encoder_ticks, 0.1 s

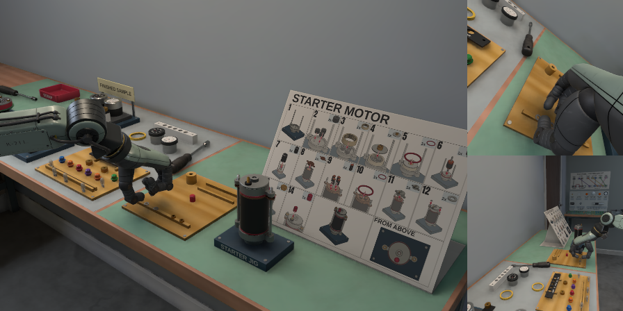R joints -20 -6 99 22 -60 -36, 463 230 30, 2 2 -100, 62 78 3, 4, tips 22 39 129, 24 73 131, 8 52 90, -13 49 80. Torso joints 829. Base. Camera 764 -689 580, -10 90 -42, 99 11 -1
1818,1978,3177,2295,1362,1633,4,22,39,129,24,73,131,8,52,90,-13,49,80,829,0,0,2048

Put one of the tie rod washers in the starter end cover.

1817,1979,3172,2296,1367,1632,5,22,40,129,24,73,131,8,52,90,-13,49,80,829,0,0,2048
